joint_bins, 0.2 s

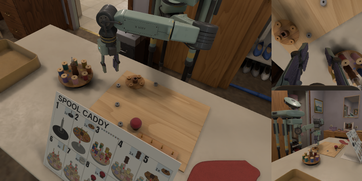R joints -46 107 78 114 70 93 51, 640 -105 131, 1 -1 -100, 85 -52 1, 43. Torso joints 592. Base. Camera 1168 325 709, -60 -32 -73, -52 85 5

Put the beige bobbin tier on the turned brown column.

104 122 125 154 131 124 127 90 128 128 128 128
